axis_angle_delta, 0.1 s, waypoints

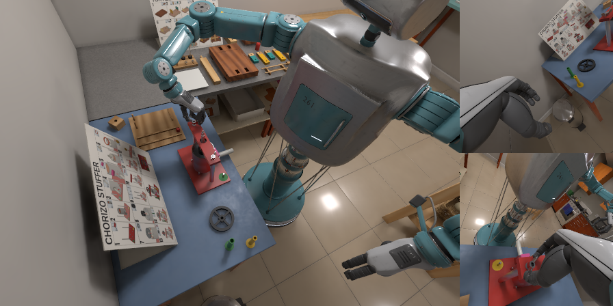R 412 -325 214, 0 0 -100, -47 88 0, 19, tips 15 23 124, 15 70 125, 7 45 63. L 449 332 301, 0 0 -100, -91 42 0, 52, tips 15 -13 124, 21 -80 125, 4 -80 125. Base. Camera 754 120 840, -45 -33 -83, -70 71 10

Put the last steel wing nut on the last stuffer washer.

right position: 0.1 0.0 0.0; rotation: 0.29 0.96 0.00 0.5; gripper: 2.1; thumb: 0.0 0.0 0.0; index: 0.0 0.2 0.0; middle: 0.0 0.0 0.0
left position: 0.0 0.0 0.0; gripper: 5.3; thumb: 0.0 0.0 0.0; index: 0.0 -0.1 0.0; middle: 0.0 -0.1 0.0
base: 0.0 0.0 0.0
